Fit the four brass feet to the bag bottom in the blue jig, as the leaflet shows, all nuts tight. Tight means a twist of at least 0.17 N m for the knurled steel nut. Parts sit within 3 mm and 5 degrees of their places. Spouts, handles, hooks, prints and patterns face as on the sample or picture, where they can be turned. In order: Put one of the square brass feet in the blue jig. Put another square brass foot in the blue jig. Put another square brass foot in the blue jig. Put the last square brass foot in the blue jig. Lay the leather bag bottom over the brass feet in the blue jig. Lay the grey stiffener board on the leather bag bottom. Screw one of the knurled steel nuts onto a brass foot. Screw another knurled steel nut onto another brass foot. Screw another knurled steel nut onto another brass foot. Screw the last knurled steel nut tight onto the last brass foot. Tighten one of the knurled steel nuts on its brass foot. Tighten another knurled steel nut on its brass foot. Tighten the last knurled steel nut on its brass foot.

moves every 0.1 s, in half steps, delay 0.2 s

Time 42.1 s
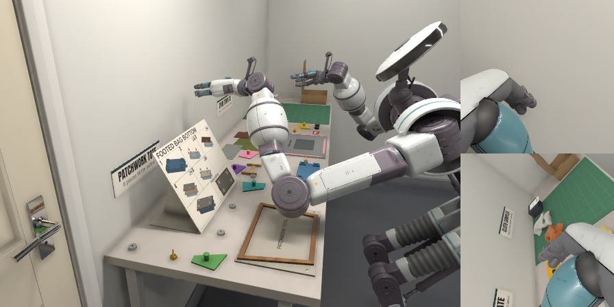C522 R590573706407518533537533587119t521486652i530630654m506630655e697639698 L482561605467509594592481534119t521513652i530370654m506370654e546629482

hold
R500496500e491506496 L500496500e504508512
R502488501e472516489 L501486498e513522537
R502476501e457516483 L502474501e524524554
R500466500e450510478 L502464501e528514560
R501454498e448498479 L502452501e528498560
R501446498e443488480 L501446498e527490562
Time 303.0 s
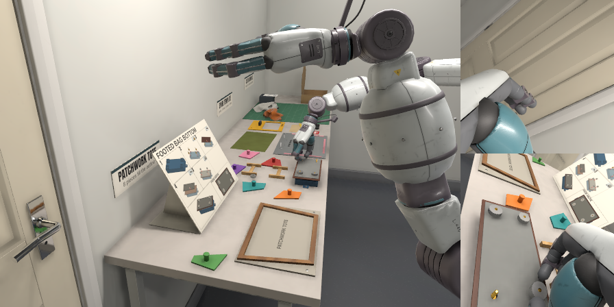C522 R583648602500600500432500426015t524533633i526582635m509555593e703553615 L504513417428509569566481572119t521514652i530370654m506370654e606607377

R500504496501386496500e371520445
R499500497501382496500
R499498497503382497500e376502432
R501500496503382497500
R503500499506382496500e413488442
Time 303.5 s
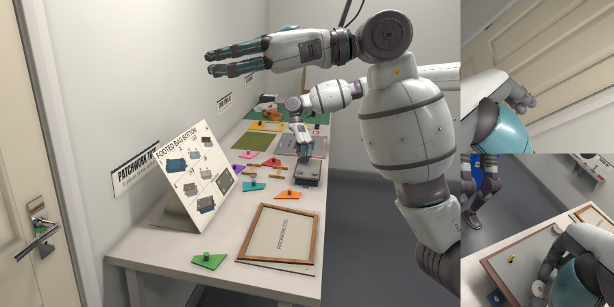C522 R583648602499600499523499403015t524533633i526582635m509555593e676558604 L503513417428510568566481572119t521514652i530370654m506370654e606607377

R504500500506382496500
R502496501506406496500
R501498503503452497500
R500500504503486497500
hold
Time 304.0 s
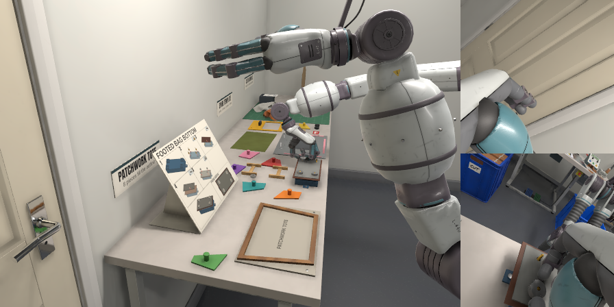C522 R583648601500600499592499461015t524533633i526582635m509555593e658557593 L503513417428509569566481572119t521514652i530370654m506370654e606607377

hold
R500500500502500501500
Rt500502500i500499500
Rt500505500i500495500
hold
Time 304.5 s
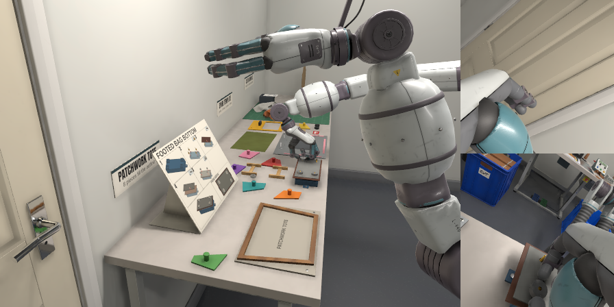C522 R583648601501600500593499463015t524533633i526582635m509555593e657556592 L503513417428509569566481572119t521514652i530370654m506370654e606607377

Ri500495500
R500500500500504500500t500499499i500499499
R500500500500512500500t501501498i501497498m500500498e500496500
R500500500500524500500t501504498i501495498m500499496
R497500501500558500500t501506498i501495498
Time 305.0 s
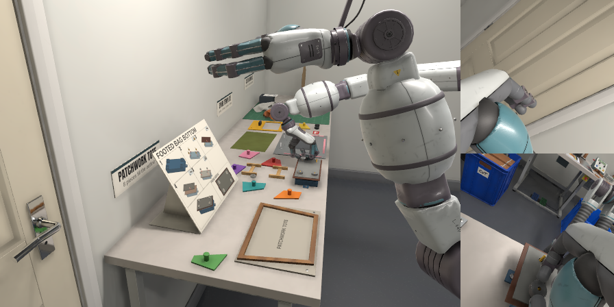C522 R583648601501600501592499461010t524536633i526578635m509555593e658556592 L503513417428509569566481572119t521514652i530370654m506370654e606607376

R497502501500594500500t501506498i501494498m500500496e535516525
R499502504500614500500t500504499i500497499m500500496
R498502506499618502500i500496499m500500496e587506558
R500502506499620504500t501505499m500500496
R500502504497620503500m500500496e623492565
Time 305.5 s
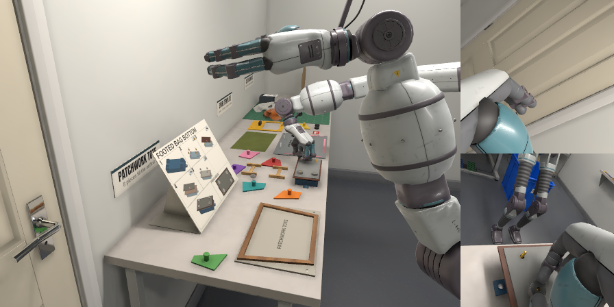C522 R583648601502600502545501411007t524537632i527576634m509554586e664558597 L503513417428509569566481572119t521514652i530370654m506370654e606607376

R500502504497618503500
R500504504499616504500t502507498i501494498m500501497e625478554
R503504503499602504500
R503502503499586504500
R502504501499576504500e567470520
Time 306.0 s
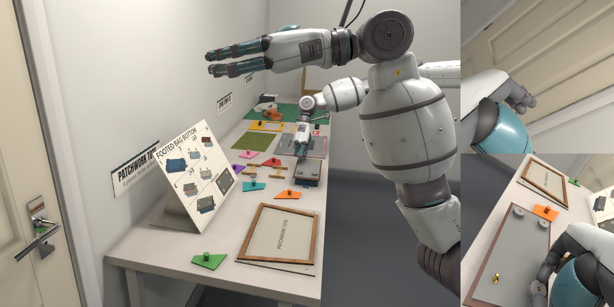C522 R582648602503600501445503417007t524538633i527576634m509555580e692555612 L504513417428509569566481572119t521514652i530370654m506370654e606607376

R502504501500564504500m500501499
R503504499500552504500
R501504498501546503500
R500504500499544502500
R500504500500544500500e507470503
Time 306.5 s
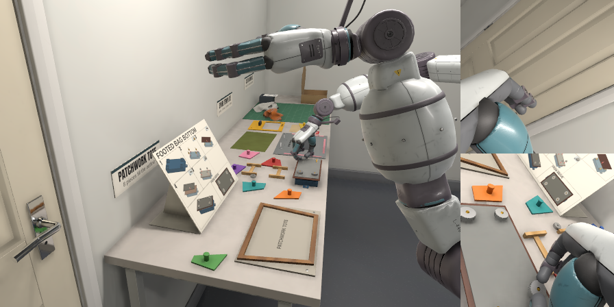C522 R583648603502600500408502462008t524538633i527576635m509556579e707548617 L504513417428509569566481572119t521514652i530370654m506370654e606607376

R501504498502544501500
R501504498502544501500e510494502
R501504498500544500500
R501504498500546500500
R501504498502546501500
